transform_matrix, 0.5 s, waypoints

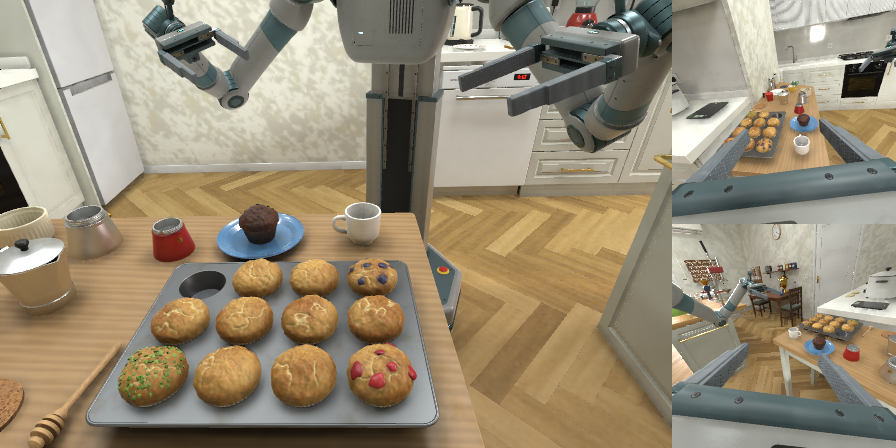R 450 -294 247, 34 89 -29, 88 -41 -24, 128. L 621 299 255, 52 -80 -30, -84 -55 1, 128. Base. Camera 1227 325 383, -79 -35 -51, -39 92 -3
right matrix: 0.337 0.878 0.341 0.450 0.175 -0.414 0.893 -0.294 0.925 -0.242 -0.293 0.247; gripper: 0.128
left matrix: 0.173 -0.838 0.517 0.621 -0.243 -0.545 -0.802 0.299 0.955 0.013 -0.298 0.255; gripper: 0.128
base: 0.000 0.000 0.000

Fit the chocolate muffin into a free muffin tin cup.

right matrix: 0.335 0.878 0.342 0.448 0.175 -0.414 0.893 -0.294 0.926 -0.240 -0.292 0.248
left matrix: 0.170 -0.838 0.518 0.618 -0.243 -0.545 -0.802 0.299 0.955 0.011 -0.296 0.256
